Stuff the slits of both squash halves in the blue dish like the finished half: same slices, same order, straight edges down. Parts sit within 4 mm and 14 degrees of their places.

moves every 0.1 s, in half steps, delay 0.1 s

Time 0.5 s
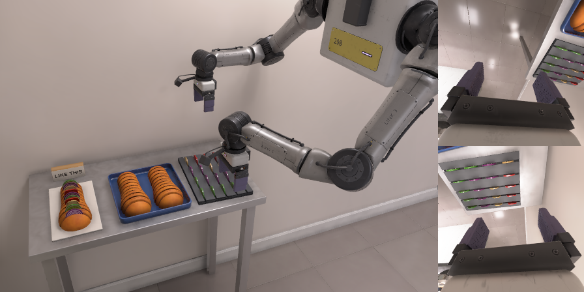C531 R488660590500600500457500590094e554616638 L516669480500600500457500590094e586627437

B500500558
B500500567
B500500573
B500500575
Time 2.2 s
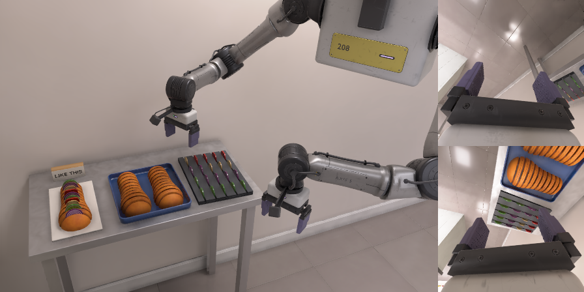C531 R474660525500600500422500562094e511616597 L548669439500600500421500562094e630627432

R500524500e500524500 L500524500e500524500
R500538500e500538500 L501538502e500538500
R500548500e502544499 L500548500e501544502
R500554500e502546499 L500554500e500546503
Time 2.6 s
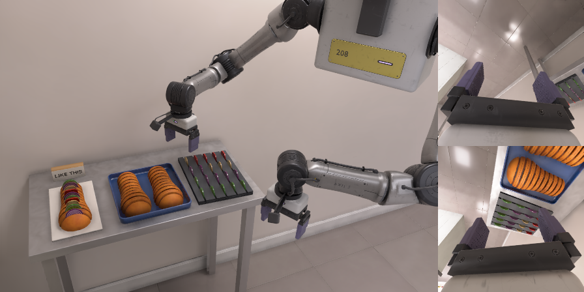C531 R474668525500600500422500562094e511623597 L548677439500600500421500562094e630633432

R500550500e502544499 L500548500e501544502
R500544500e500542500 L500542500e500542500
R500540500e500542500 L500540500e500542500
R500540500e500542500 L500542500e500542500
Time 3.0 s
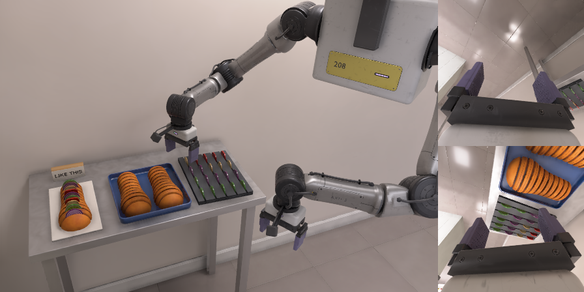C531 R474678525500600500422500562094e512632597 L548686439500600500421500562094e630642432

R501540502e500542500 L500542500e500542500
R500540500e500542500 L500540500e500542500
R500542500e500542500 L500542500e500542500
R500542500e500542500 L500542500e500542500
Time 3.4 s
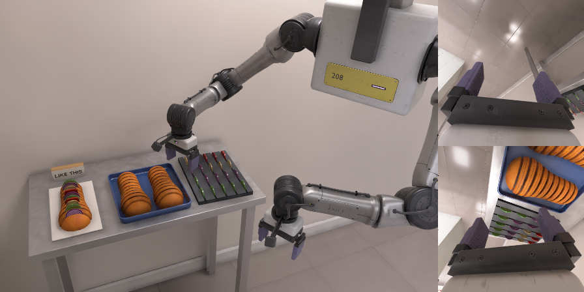C531 R474685525500600500422500562094e512639597 L548694439500600500421500562094e630649432

R500540500e498542501 L500540500e500542500
R500538500e498542501 L500538500e499542498
R500532500e496540501 L500532500e499540496
R500520500e497528500 L500520500e500530497
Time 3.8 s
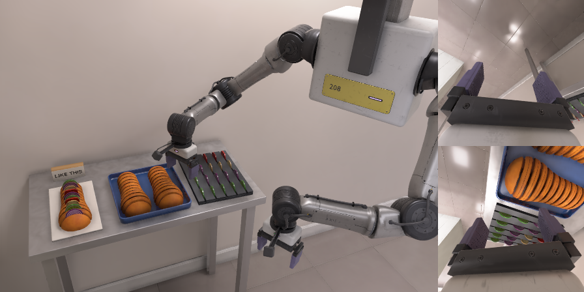C531 R474694525500600500422500562094e511650597 L548703439500600500421500562094e630660432

hold
hold
hold
hold
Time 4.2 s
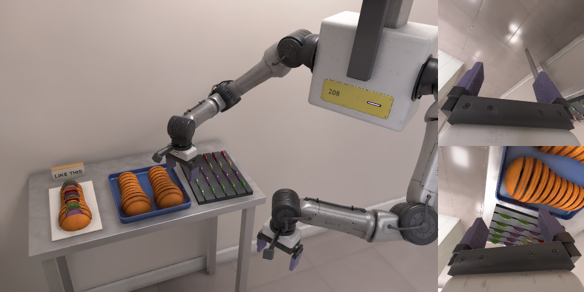C531 R474695525500600500422500562094e511651597 L548704439500600500421500562094e630662432

L500502500
R501502502500506500460
R502506506500520500460
R506512513500540500460
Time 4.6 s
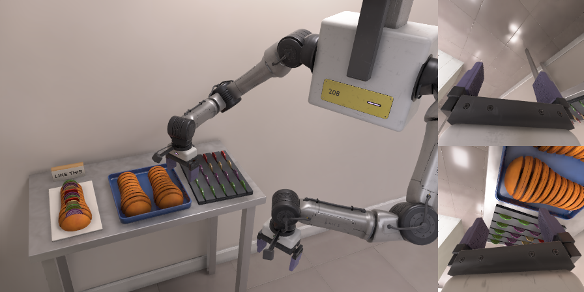C531 R474695525500600500424500564094e511651597 L548704439500600500421500562094e630662432

R511520525500562500460
R516528534500578500460
R519530537500586500460
R519528537500586500460
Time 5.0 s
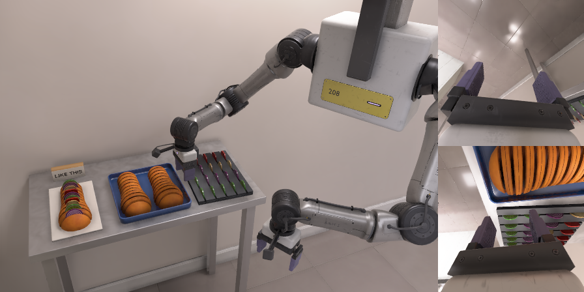C531 R476699530500600500461500592059e519657599 L548704439500600500421500562094e630662432

R518528535500586500462
R516530536500586500500
R516530536500584500500
R516528536500584500500
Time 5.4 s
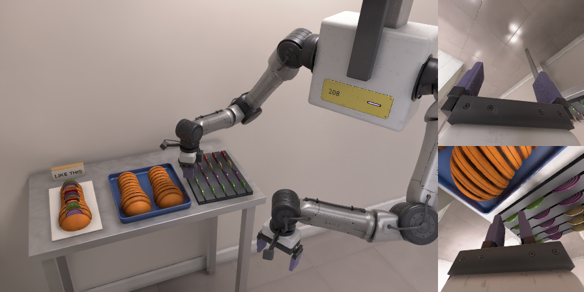C531 R480706539500600500529500596019e537666598 L548704439500600500421500562094e630662432

R516528534500584500500
R516528534500586500500
R518528535501586502500
R515526532503578500500
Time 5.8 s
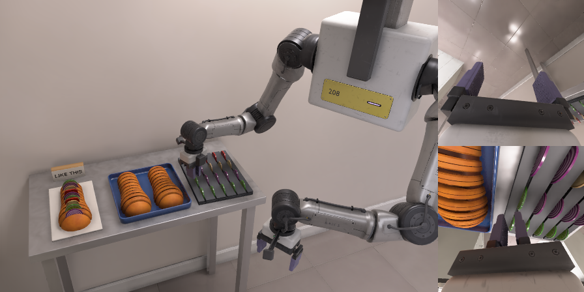C531 R483711545500600499574500567017e548672594 L548704439500600500421500562094e630662432

R510518523502560499500
R506512513500540500500
R502508506
R501508502
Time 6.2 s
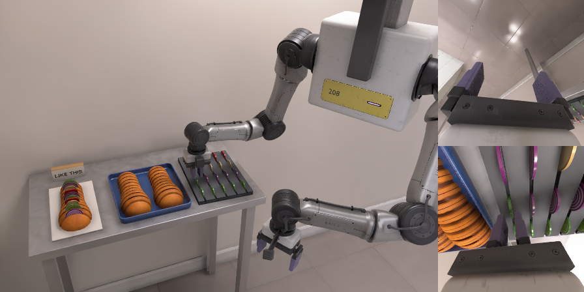C531 R485715550500600500594500533017e558676587 L548704439500600500421500562094e630662432

R497504500500500500500
hold
hold
hold
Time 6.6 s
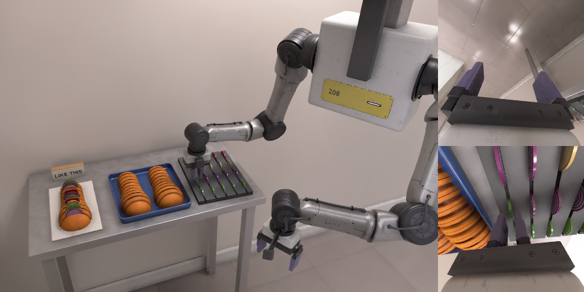C531 R485715550500600500594500533017e558676587 L548704439500600500421500562094e630662432

hold
R500502503
R498506507
R498514507
R500520503500498500497
R502520499
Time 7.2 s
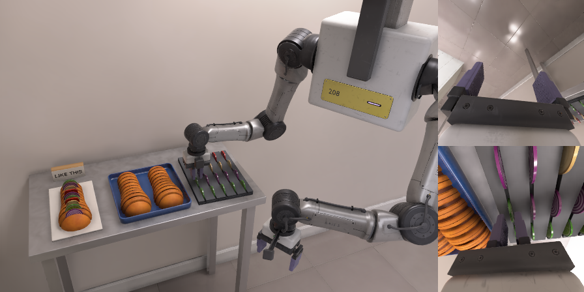C531 R485717551500600500594500533017e558676587 L548704439500600500421500562094e630662432

R500518500500500500500
R498512501500502500497
R500506500
R500502500500500500497
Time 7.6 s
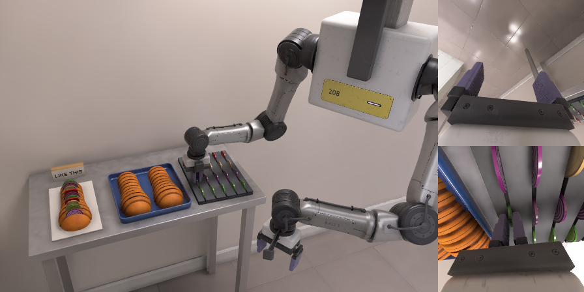C531 R485721551500600500594500533011e558676587 L548704439500600500421500562094e630662432

hold
R500500500500500500497
hold
R500496500
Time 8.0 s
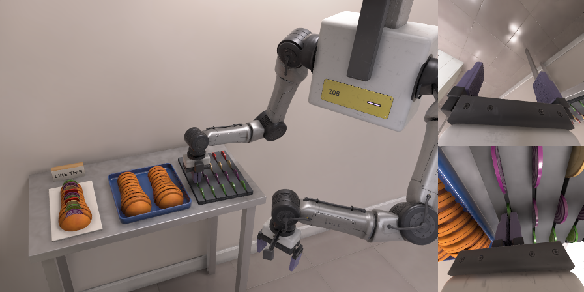C531 R485721551500600500594500533003e558676587 L548704439500600500421500562094e630662432

R500480500
R497466500500498500500
R484468500500486500500
R464478502500470500500
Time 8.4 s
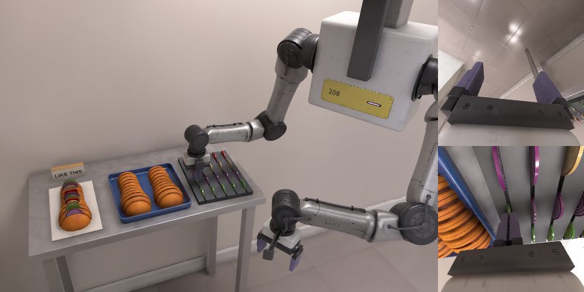C531 R485717551500600500594500534002e558676587 L548704439500600500421500562094e630662432

R428482502500448500500
R399480503500434500500
R384478504500426500500
R384480504500424500500
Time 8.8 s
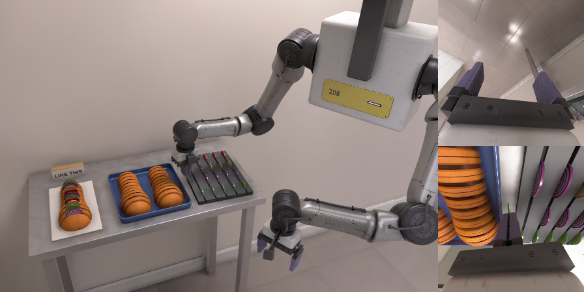C531 R469712551500600500573500568002e536669592 L548704439500600500421500562094e630662432

R384484504498424501500
R384484504498424501500
R384482504500424500500
R382482502501424502500
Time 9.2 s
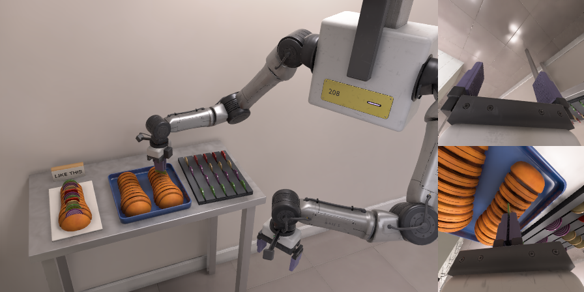C531 R447709552500600500534500594002e518660592 L548704439500600500421500562094e630662432

R384484501500422503500
R391486503498426501500
R416490504500440500500
R446498502501458502500
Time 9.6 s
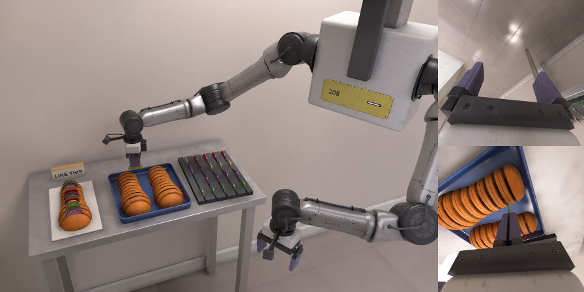C531 R421706553500600500475500597002e495645579 L548704439500600500421500562094e630662432

R477508499501476502500
R495510497
hold
R502502499
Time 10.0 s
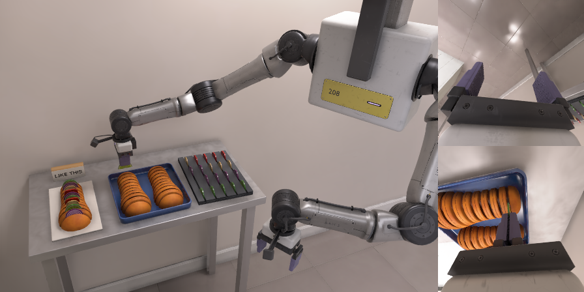C531 R416706553500600500461500592002e493643575 L548704439500600500421500562094e630662432

hold
hold
hold
hold
R503504497
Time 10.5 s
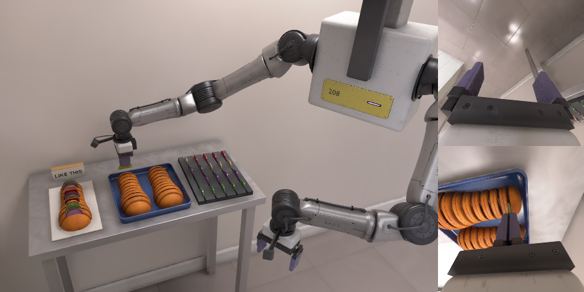C531 R416707553500600500461499592002e493643575 L548704439500600500421500562094e630662432

R507510496
R506522498
R503530500
R500532500
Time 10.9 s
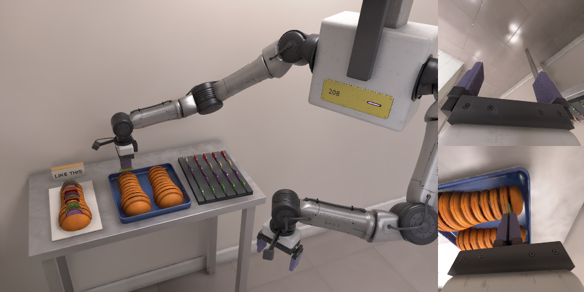C531 R417710553500600500461499592002e494644575 L548704439500600500421500562094e630662432

R499530498500500500511
R500522500
R500512500
hold
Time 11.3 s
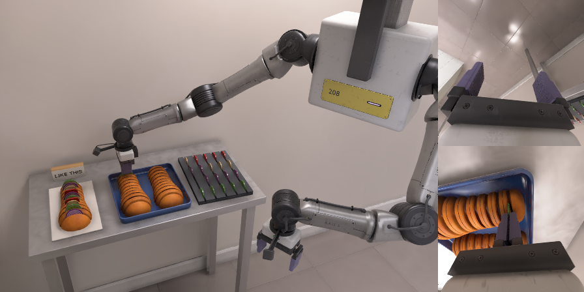C531 R417715553500600500461500592002e493644571 L548704439500600500421500562094e630662432

R500502500
hold
hold
hold
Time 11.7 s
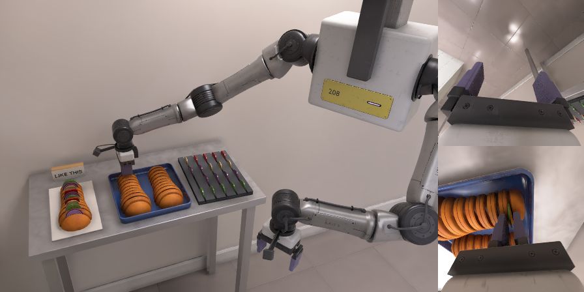C531 R417716553500600500461500592013e493645570 L548704439500600500421500562094e630662432

hold
hold
R500480500
R501464502500502500500
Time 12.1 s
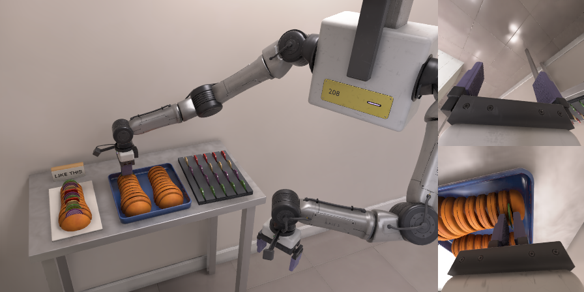C531 R417715553500600500461500592013e493645570 L548704439500600500421500562094e630662432

R514470507500514500500
R532490509499530498504
R564504516499550498500
R589504523500566500500
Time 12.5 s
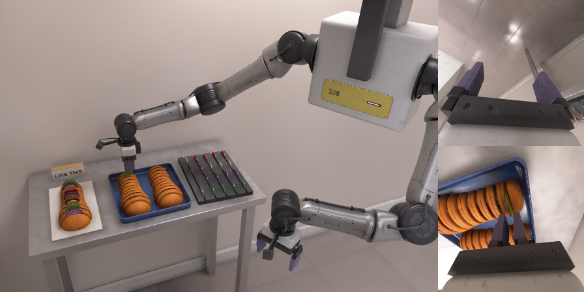C531 R421710554500600500475500597013e496646578 L548704439500600500421500562094e630662432

R604504528500574500500
R606504530499576498500
R604504528499578498500
R604504528500578500500
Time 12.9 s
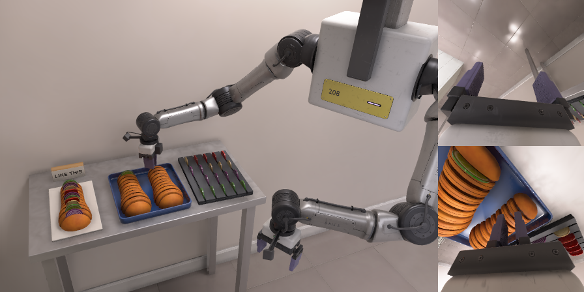C531 R442711559500600500527500596017e513655594 L548704439500600500421500562094e630662432

R604504528500578500500
R607504528499578498500
R607504528499576498500
R602504528499574498500
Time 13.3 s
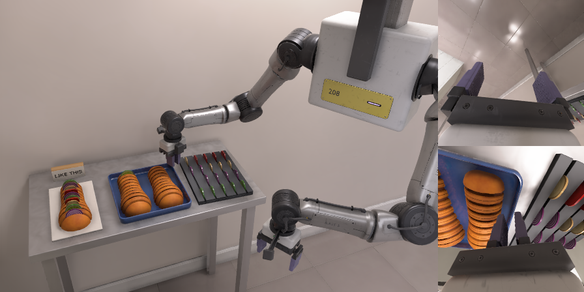C531 R464711565500600500574501567017e535664601 L548704439500600500421500562094e630662432

R577504521502560499500
R547502512502542499500
R520504504500522500500
R506506500
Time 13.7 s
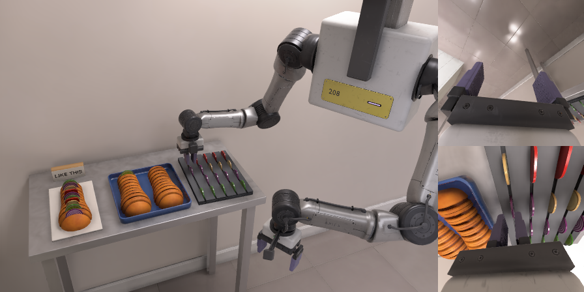C531 R478712569500600500594500534017e554670599 L548704439500600500421500562094e630662432

R500506500
hold
hold
hold
R500518497
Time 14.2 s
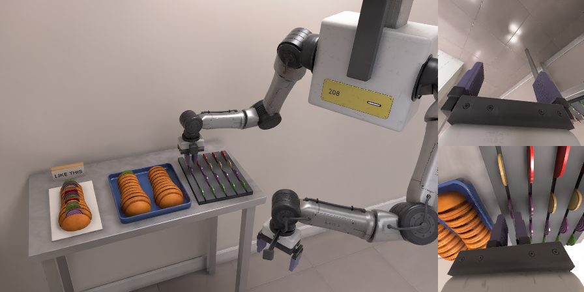C531 R478712569500600500594500534017e555670599 L548704439500600500421500562094e630662432

R502536496500498500497
R503538495
R502528499500500500500e500500500
R498516501
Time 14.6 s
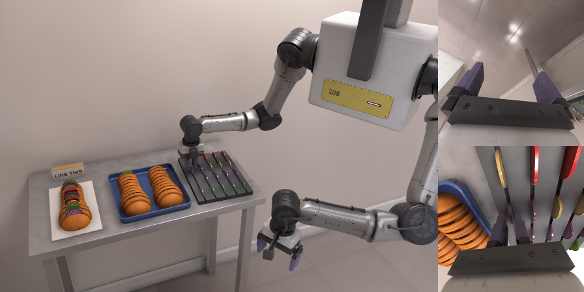C531 R479718568500600500594500534017e555671598 L548704439500600500421500562094e630662432

R498508501500500500497
hold
R502502499500500500497
hold
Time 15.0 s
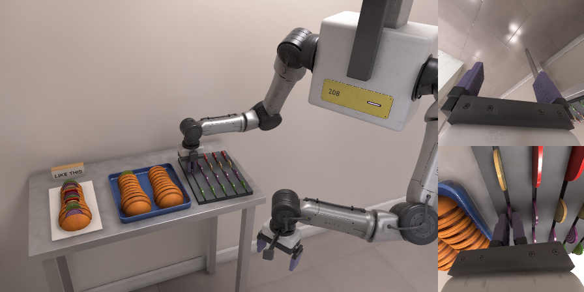C531 R479720568500600500594500534011e555671598 L548704439500600500421500562094e630662432

R500500500500500500497
hold
hold
hold
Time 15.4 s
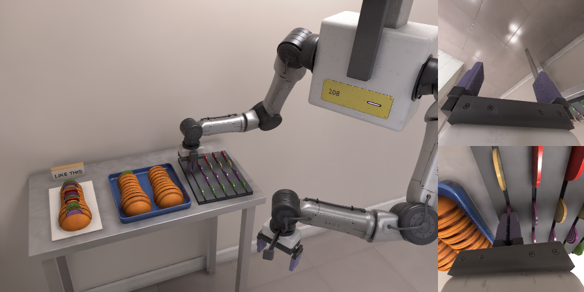C531 R479720568500600500594500534002e555671598 L548704439500600500421500562094e630662432

hold
R500500500500500500507
R500496500
R500480500
R497466500500498500500
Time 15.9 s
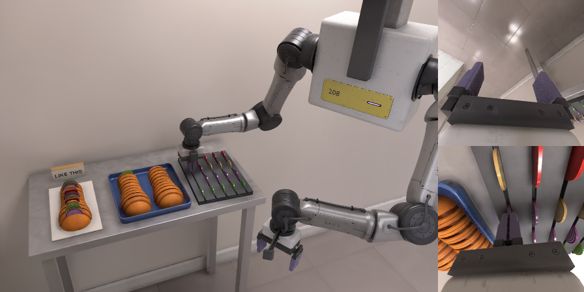C531 R479720568500600500594500534002e555671598 L548704439500600500421500562094e630662432

R486468496500486500500
R470478489500470500500
R439482479500450500500
R413480470500434500500
